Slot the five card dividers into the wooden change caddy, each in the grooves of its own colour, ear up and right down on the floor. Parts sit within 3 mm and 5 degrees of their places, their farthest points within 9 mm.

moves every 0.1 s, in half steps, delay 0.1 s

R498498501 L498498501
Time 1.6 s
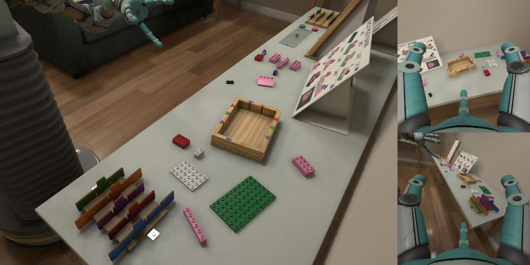C543 R365598362590507542539526412142t500418647i571541647m429541647e247618349 L468589473572507431436467431142t500582647i571459647m429459647e388623559

B504502495
B515506484
B530512468
B544516453
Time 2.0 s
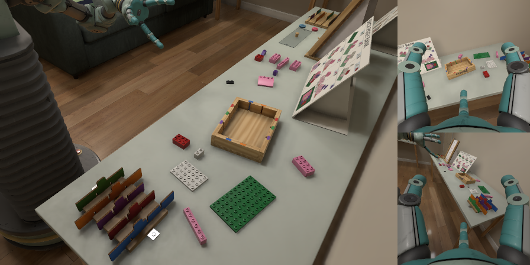C543 R364597359592507538536525410142t500418647i571541647m429541647e248618349 L471588465569506428433467433142t500582647i571459647m429459647e397623553

B554520442
B559521437
B558521438
B552519444
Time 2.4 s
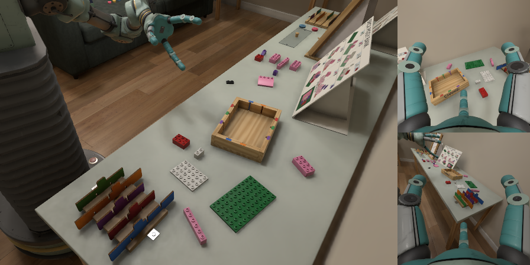C543 R370598339597507523520526406142t500418647i571541647m429541647e251618351 L493590427556507417423466445142t500582647i571459647m429459647e432623528

B541516455
B527511469
B512504486
hold
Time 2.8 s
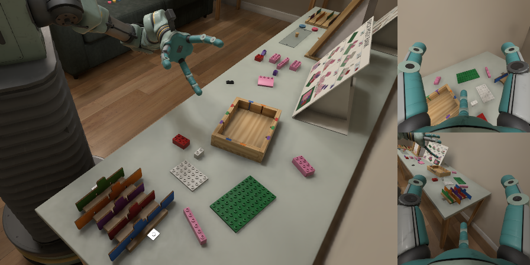C543 R370598329599507514511526404142t500418647i571541647m429541647e253618352 L501590404548507413419467453142t500582647i571459647m429459647e449623511

hold
hold
hold
hold
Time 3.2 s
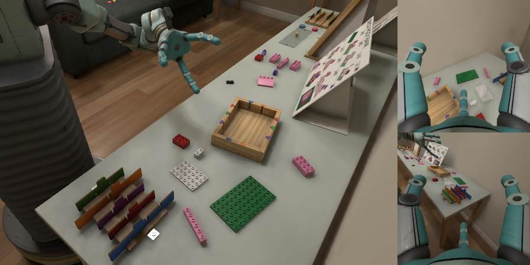C543 R369598330599507514511525404142t500418647i571541647m429541647e253618352 L500589405548507413419467453142t500582647i571459647m429459647e449623511

hold
hold
hold
hold
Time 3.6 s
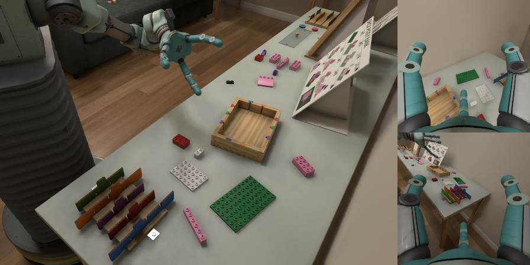C543 R369598330599507514511526404142t500418647i571541647m429541647e253618352 L500589405548507413419467452142t500582647i571459647m429459647e449623511

hold
hold
L502496490t500492500i493504500m507504500
L501496477504500499500t500488500i489506500m511506500
L501506455513502496500t500489500i490506500m510506500
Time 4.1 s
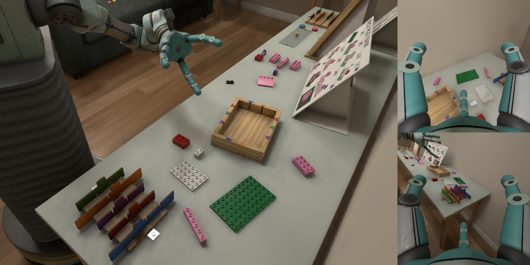C543 R369598330599507514511526404142t500418647i571541647m429541647e253618352 L500589404548507413419467452138t500577647i567461647m433461647e451623510

L499518435524502494500t500491500i491505500m509505500
L495532425534504490500t500494500i490506500m510506500
L488540426541506488500t500495500i490506500m510506500
L480546433546508487500t500495500i491505500m509505500
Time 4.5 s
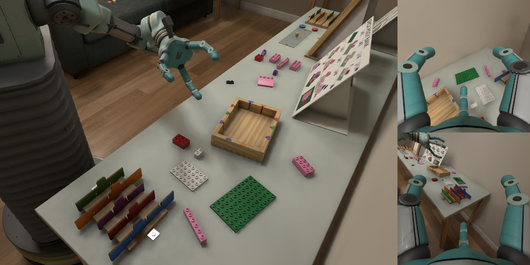C543 R369598330599507514511526404142t500418647i571541647m429541647e253618352 L500593393547518414417477450111t500565647i554469647m446469647e464619502

L473546437547510488500t500493500i490506500m510506500
L470546440547512488500t500492500i490506500m510506500
L466546441547512488500t500492500i490506500m510506500e588418433
L466546447544514488500t500492500i490506500m510506500e573436423
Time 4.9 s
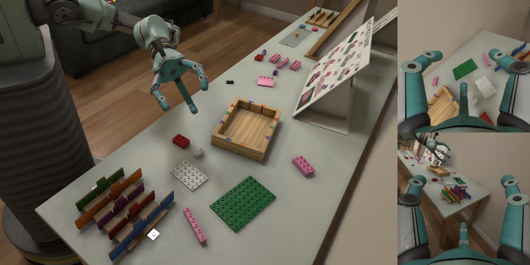C543 R369598330599507514511526404142t500418647i571541647m429541647e253618352 L496602382544537418413497451088t500557647i543475647m457475647e479605493

L463544452543514490500t500492500i490506500m510506500e559460414
L461542457541516491500t500492500i489506500m511506500e545486408
L460542458543518493500t500489500i489506500m511506500e532508398
L457542458543522493500t500488500i489506500m511506500e523520393
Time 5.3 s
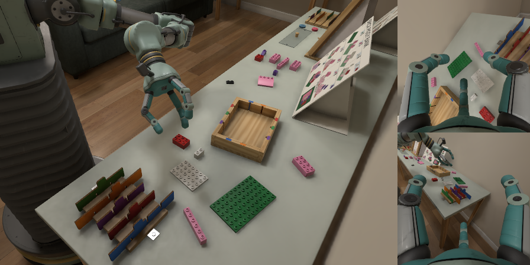C543 R369598330599507514511526404142t500418647i571541647m429541647e253618352 L490611374541555427410514460063t500547647i531482647m469482647e488601478

L453540456544524494500t500488500i489507500m511507500e517524387
L452538458543524495500t500487500i490506500m510506500
L450536459543526495500t500487499i494503499m506503499
L451532463541526497500t500487499i496502499m504502499
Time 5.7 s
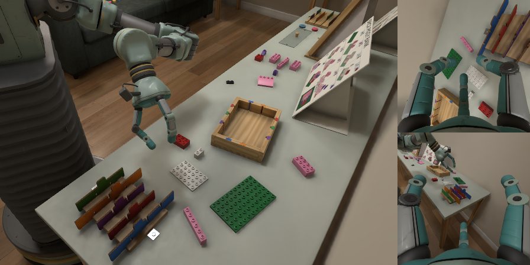C543 R369598330599507514511526404142t500418647i571541647m429541647e253618352 L482619367534571438406526477033t500531647i518490647m482490647e490604459

L453530465541528497500t500497499i496502498m504502498
L453528468540528498500t500491496i485509493m515509493
L453528468540530501500t500496500i499500500m501500500
L453526471538530502500t500498501i503498502m497498502
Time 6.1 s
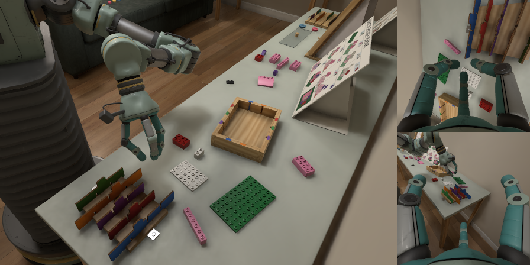C543 R369598330599507514511526404142t500418647i571541647m429541647e253618352 L474625361527584452405530500012t500520644i509495643m491495643e490604443

L453524471537530504500t500500502
L454520472537532504500t500497499i496502498m504502498
L455518473535532505500t500486493i482511489m518511489
L458514473535532508500t500499501i502499501m498499501e482488423
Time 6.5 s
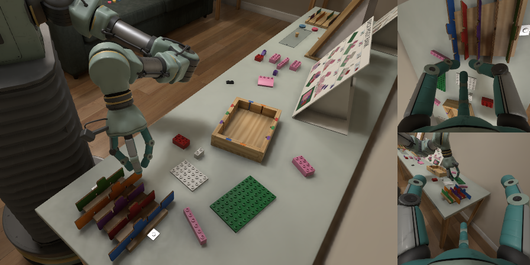C543 R369598330599507514511526404142t500418647i571541647m429541647e253618352 L466630356518593468406526524014t500518645i512493645m488493645e489601429

L461514476534532509500e481482425
L464512476535534511500e485474432
L468510475532534511500e485470435
L475510468531532512500
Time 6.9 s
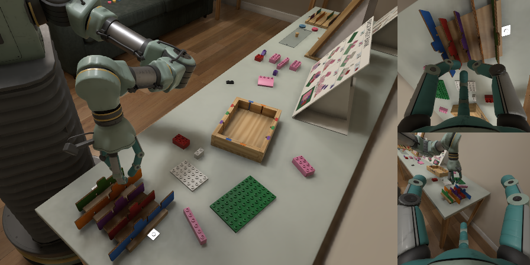C543 R369598330599507514511526404142t500418647i571541647m429541647e253618352 L459633352508599486412514546018t500518647i515492647m485492647e486597417

L485514459525528512500
L494518459517520509500
L502522468508512506500
L505516482
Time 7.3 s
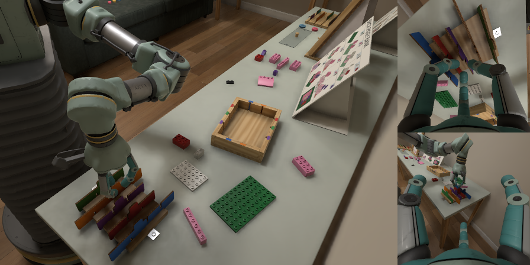C543 R369598329599507514511526404142t500418647i571541647m429541647e253618352 L456636345500600499420500560020t500518647i515491647m485491647e482596408

hold
L501502501
hold
hold
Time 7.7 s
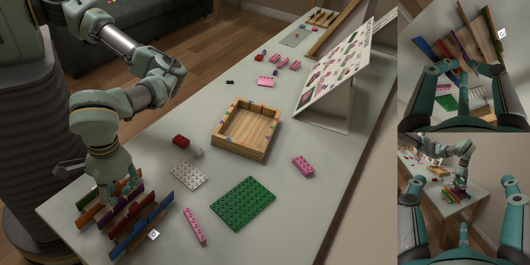C543 R369598330599507514511526404142t500418647i571541647m429541647e253618352 L457638344500600500421500561020t500518647i515491647m485491647e481598407

hold
hold
L500496503
L500494503
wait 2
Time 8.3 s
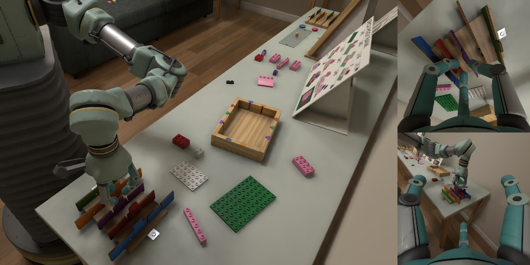C543 R369598330599507514511526404142t500418647i571541647m429541647e253618352 L457638344500600500421500561020t500518647i515491647m485491647e481597407

hold
L498508504
L498518504
L497530506501500499500e487532501
L498534504
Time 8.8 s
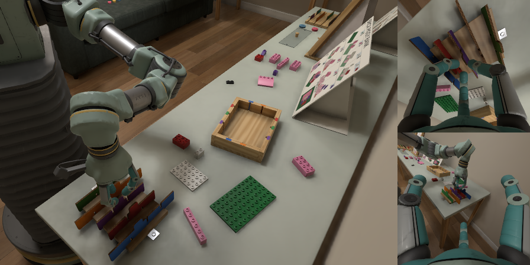C543 R369598330599507514511526404142t500418647i571541647m429541647e253618352 L457640344500600500421500561020t500518647i515491647m485491647e481600408

L498534504
L501526501
L500516503
hold
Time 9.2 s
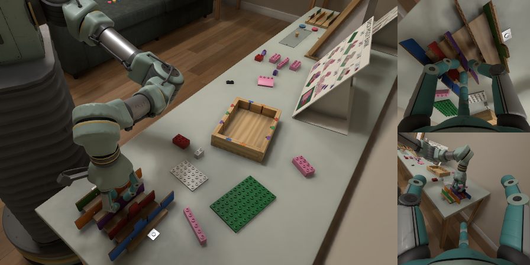C543 R369598330599507514511526404142t500418647i571541647m429541647e253618352 L457646344500600501421500561020t500518647i515491647m485491647e479604408

hold
hold
Lt500495500i496502500m504502500
Lt500494500i495503500m505503500
Lt500494500
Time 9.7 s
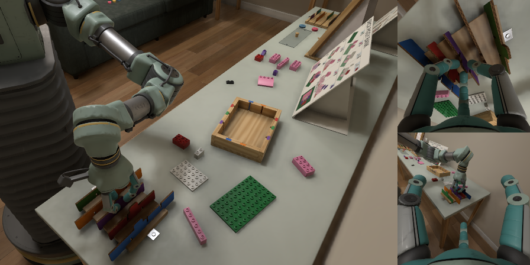C543 R369598330599507514511526404142t500418647i571541647m429541647e253618352 L457646344500600500421500561014t500514647i513492647m487492647e479604408

Lt500494500i495503500m505503500
Lt500494500i495503500m505503500
Lt500500499i495503499m501501499
Li494504499
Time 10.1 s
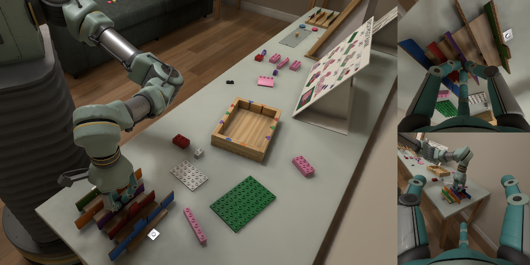C543 R369598330599507514511526404142t500418647i571541647m429541647e253618352 L457646344500600500421500561006t500511648i509494648m490494648e479604408

Lt500490495i491507494m510507494
Lt500476487i476515481m525515482
Lt500466477i466521465m535521467
Lt500465474i464522460m535522463
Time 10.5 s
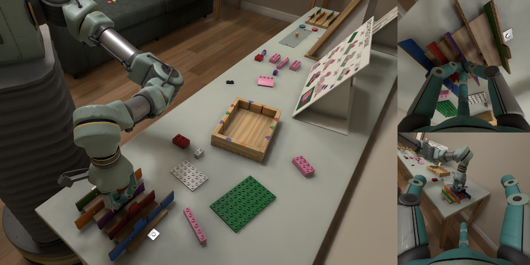C543 R369598330599507514511526404142t500418647i571541647m429541647e253618352 L457646344500600501421500561000t500509646i505495646m495495645e479604409

L500492500t500467475i465523461m534522464
L500486500i465522462m535522464
L500472500
L500458503
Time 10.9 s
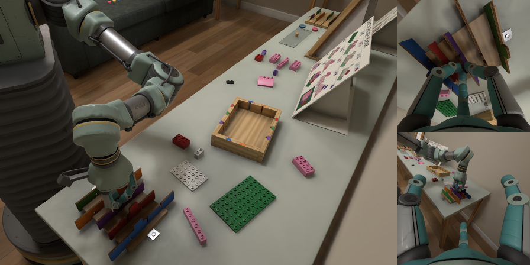C543 R369598330599507514511526404142t500418647i571541647m429541647e253618352 L457644344500600501421500561000t500508646i505495646m495495645e479603408

L500442503
L500434503e512454489
L500436503
L499446501
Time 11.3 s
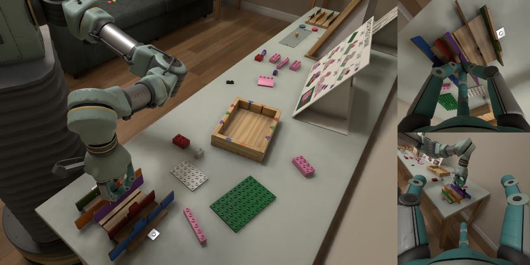C543 R369598330599507514511526404142t500418647i571541647m429541647e253618352 L457635344500600500421500561000t500508646i505495646m495495645e482595407

L500464503
hold
hold
hold
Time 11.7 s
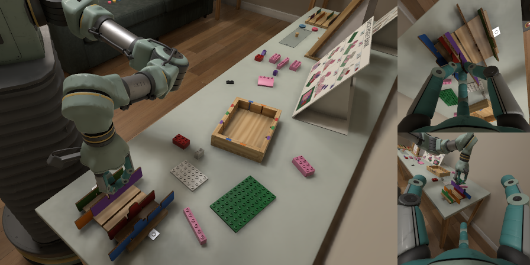C543 R369598330599507514511526404142t500418647i571541647m429541647e253618352 L457630344500600500421500561000t500508646i505495646m495495645e483591406

L504490504
L511482512
L532476528497506500500e523476530
L550480544494516497500
L565486557489524491500
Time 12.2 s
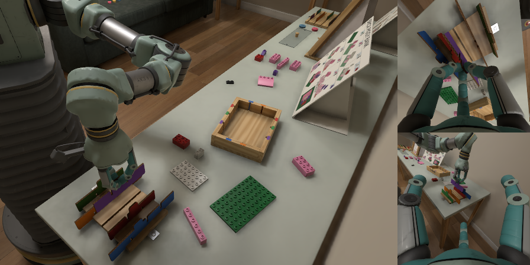C543 R369598329599507514512526404142t500418647i571541647m429541647e253618352 L461628348501600499423501563000t500508646i505495646m495495645e486588411

L566492561483530485500
L566494561479532481500e526534591
L564496558478534477500e519542592
L562496557479532473500e513542589
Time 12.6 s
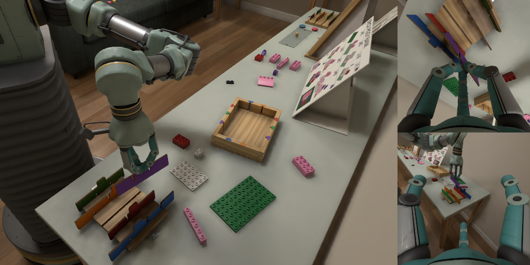C543 R369598330599507514512526404142t500418647i571541647m429541647e253618352 L473627357509599487436516576000t500508646i505495646m495495645e491592426

L561498555481532471500e508538586
L565498560488532470500e506530588
L571498563495534472500e503524588
L578496567503536475500e504510585
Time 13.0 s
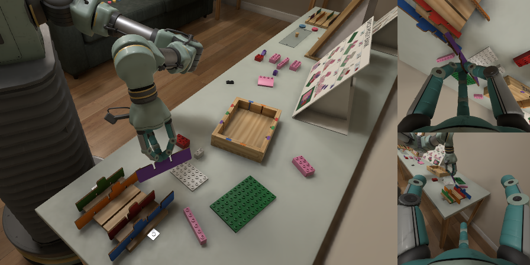C543 R369598330599507514511526404142t500418647i571541647m429541647e253618352 L484627367522594476456532584000t500508646i505495646m495495645e493598442

L580496570512538478500e504502579
L584494571517540481500e504494576
L584494571519540482500e501490571
L584494571520540484500e500488569
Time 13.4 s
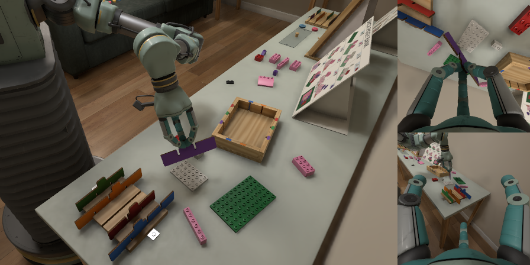C543 R369598330599507514511526404142t500418647i571541647m429541647e253618352 L499626378528593477481529594000t500508646i505495646m495495645e493597456

L584494571520540484500e498484565
L583494570523538489500e499484554
L580492567524538496500e499482540
L575492561528534506500
